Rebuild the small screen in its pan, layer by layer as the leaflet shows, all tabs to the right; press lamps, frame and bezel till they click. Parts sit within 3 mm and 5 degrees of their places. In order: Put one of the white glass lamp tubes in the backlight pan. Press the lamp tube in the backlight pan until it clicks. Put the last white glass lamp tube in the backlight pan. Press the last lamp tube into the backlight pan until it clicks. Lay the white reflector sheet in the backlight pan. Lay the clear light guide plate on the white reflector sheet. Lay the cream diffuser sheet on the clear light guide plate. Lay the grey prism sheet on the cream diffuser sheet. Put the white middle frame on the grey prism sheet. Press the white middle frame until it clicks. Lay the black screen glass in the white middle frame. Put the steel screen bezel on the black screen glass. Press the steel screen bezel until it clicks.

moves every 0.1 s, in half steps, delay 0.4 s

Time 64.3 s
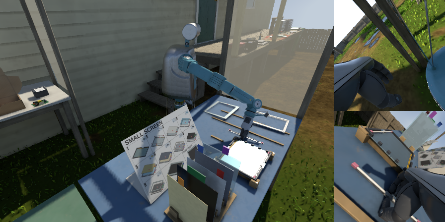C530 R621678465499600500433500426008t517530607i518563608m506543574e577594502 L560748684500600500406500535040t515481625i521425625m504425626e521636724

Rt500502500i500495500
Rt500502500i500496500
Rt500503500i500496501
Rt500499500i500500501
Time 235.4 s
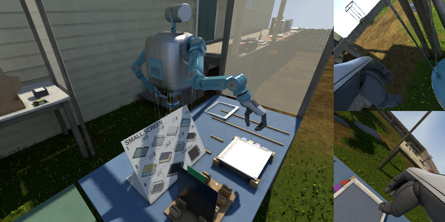C530 R600616414501600500572499430026t515526624i521567625m504567625e541581487 L486713658500600500411500454040t515481625i521425625m504425626e426603647

Le504496489
hold
R500498500498500500500
hold
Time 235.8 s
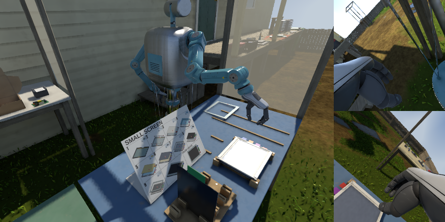C530 R600609414501600499572499430026t515526624i521567625m504567625e540573486 L486706658500600500411500454040t515481625i521425625m504425626e427596644

hold
B497499497
B492496493
B485494488
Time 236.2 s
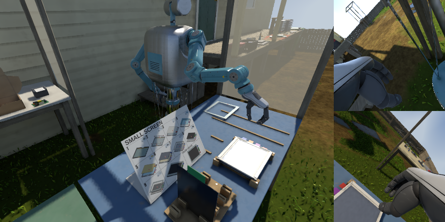C530 R600609414500600499572499430026t515526624i521567625m504567625e539574487 L486706658500600500411500454040t515481625i521425625m504425626e427596643

B479491483
B473489478
B467486474
B462484470
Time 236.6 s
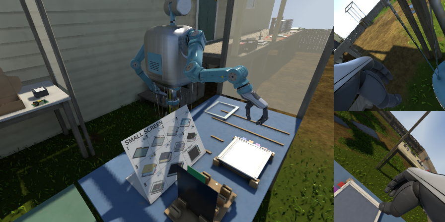C530 R596609411500600499571499429026t515526624i521567625m504567625e535574483 L486706656500600500411500455040t515481625i521425625m504425626e426596642

B457483466
B452481462
B448480458
B445479455
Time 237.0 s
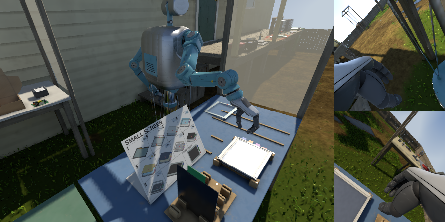C530 R576609392500600499565499424026t515526624i521567625m504567625e519574467 L484706645500600500408500462040t515481625i521425625m504425626e423596635

B442477453
B439476451
B437476449
B435475448
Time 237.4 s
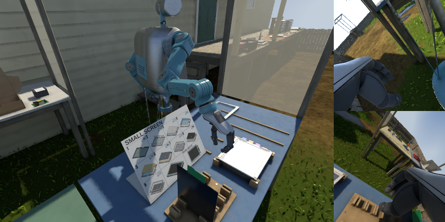C530 R538609365500600499555499417026t515526624i521567625m504567625e490574446 L478706627500600500404500473040t515481625i521425625m504425626e416596624

B435475448
B435475448
L500500502 B436475448
B437476449
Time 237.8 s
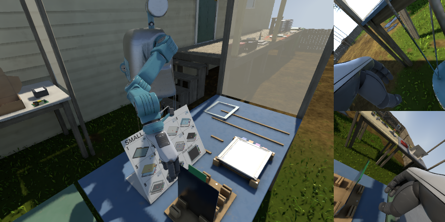C530 R486609337500600499542499409026t515526624i521567625m504567625e451574425 L468706606500600500401500489040t515481625i521425625m504425626e406596612

B438477451
B441477453
B444478455
B447479458
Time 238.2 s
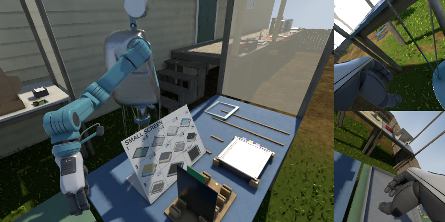C530 R428609317500600499526499404026t515526624i521567625m504567625e408573410 L455706586500600500400500505040t515481625i521425625m504425626e395596602

B452481461
B457482465
B461484469
B466486473
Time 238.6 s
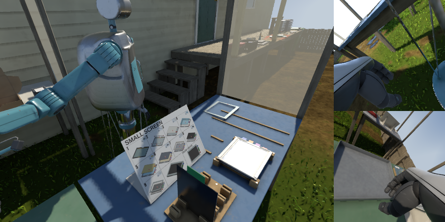C530 R374609308500600499512499401026t515526624i521567625m504567625e368574402 L439706570500600500402500520040t515481625i521425625m504425626e383596595

B472489477
B478491482
B484493487
B490496492
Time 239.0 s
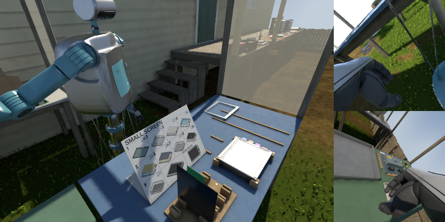C530 R334609306500600499501499400026t515526624i521567625m504567625e340574401 L427706560500600500405500530040t515481625i521425625m504425626e374596591

hold
hold
hold
hold
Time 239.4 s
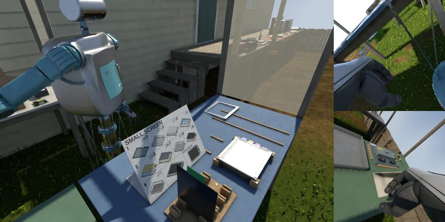C530 R315609307500600499496499400026t515526624i521567625m504567625e328574401 L421706555500600500406500535040t515481625i521425625m504425626e370596590

hold
hold
hold
hold
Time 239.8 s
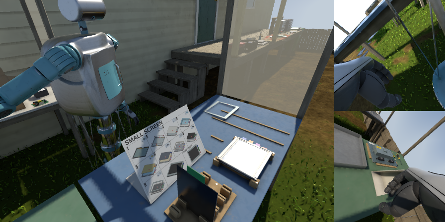C530 R315609308499600499496499400026t515526624i521567625m504567625e328574401 L421706555500600500406500535040t515481625i521425625m504425626e370596590

R530500507494490501500e510528512
R562498515488480502500e519550525
R585496521484474503500
R598496523482470503500
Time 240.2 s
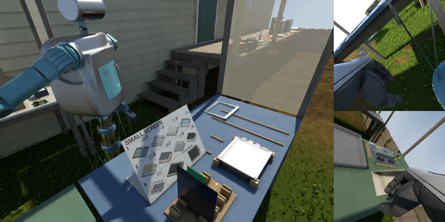C530 R314609308499600499496499400026t515526624i521567625m504567625e328574401 L421706555500600500406500535040t515481625i521425625m504425626e370596590

R602498524482468503500
R604498524482466503500
R604498526482466501500
R604498526482466501500
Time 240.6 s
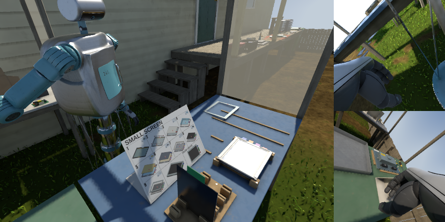C530 R328608310498599489511490401026t515526624i521567625m504567625e332584408 L420706555500600500406500535040t515481625i521425625m504425626e370596590

R604498524480466504500
R602498524480466504500e510518523
R602498524482466501500
R602498524482466501500
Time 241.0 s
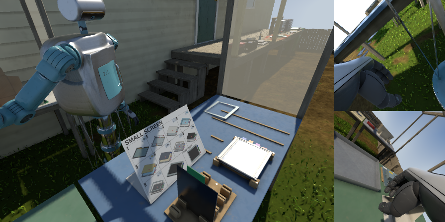C530 R350607315500597475534477409026t515526624i521567625m504567625e335591416 L420706555500600500406500535040t515481625i521425625m504425626e370596590

R602498524482466503500
R602498524482466503500
R602498524482466501500
R600498523480466502500
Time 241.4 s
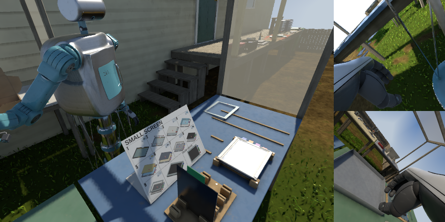C530 R372607320505593462556466424026t515526624i521567625m504567625e338595420 L420706555500600500406500535040t515481625i521425625m504425626e370596590

R602498522480466504500
R602498524482466503500e521512484
R602498524482466503500
R602498522480468504500
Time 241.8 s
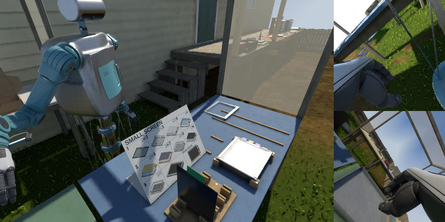C530 R395606325513587452573459446026t515526624i521567625m504567625e341598420 L420706555500600500406500535040t515481625i521425625m504425626e370596590

R600498523480468504500
R600496523482466501500
R600498523482466501500
R600498523482466503500e530498452
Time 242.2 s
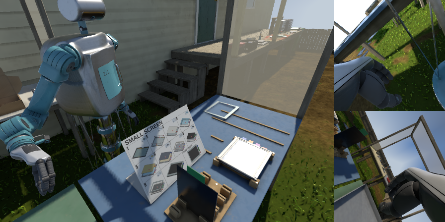C530 R417605330524580445585455472026t515526624i521567625m504567625e346600416 L420706555500600500406500535040t515481625i521425625m504425626e370596590

R602498522480466504500
R602498522480466504500
R599498521480466504500
R599498521482466503500
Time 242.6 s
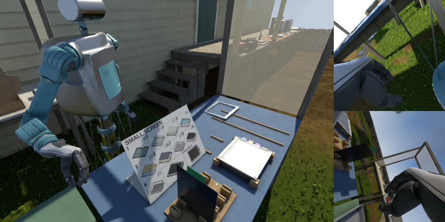C530 R439605334536572441589455500026t515526624i521567625m504567625e351600407 L420706555500600500406500535040t515481625i521425625m504425626e370596590

R599496521482468503500e552482440
R601496520482468503500e559480443
R602498522480466504500e565474442
R599496521480466504500e570470447
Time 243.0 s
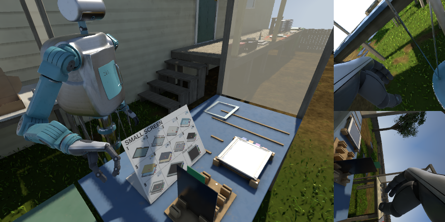C530 R461604339549565442587460528026t515526624i521567625m504567625e359597394 L420706555500600500406500535040t515481625i521425625m504425626e370596590

R599496521482466503500
R601496520482466503500
R601498520482466503500
R599498521482468503500
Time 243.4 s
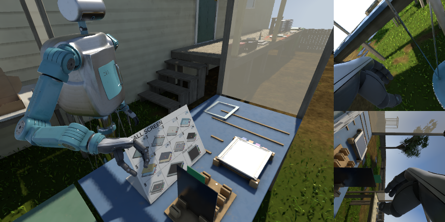C530 R483603344561558446578468554026t515526624i521567625m504567625e374592382 L420706555500600500406500535040t515481625i521425625m504425626e370596590

R585496519484472503500
R566496515488478502500
R536496510494488501500
R511498504498496500500
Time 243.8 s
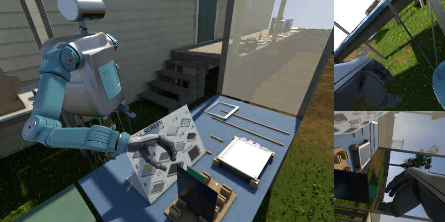C530 R505603348571553455563479575026t515526624i521567625m504567625e394587376 L420706555500600500406500535040t515481625i521425625m504425626e370596590

hold
hold
R509526492
R516552485
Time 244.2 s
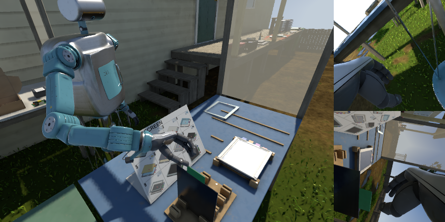C530 R517602351576551460553486584026t515526624i521567625m504567625e405585377 L421706555500600500406500535040t515481625i521425625m504425626e370596590

R518556485
R514544485500502498500
R512538486
R510536490
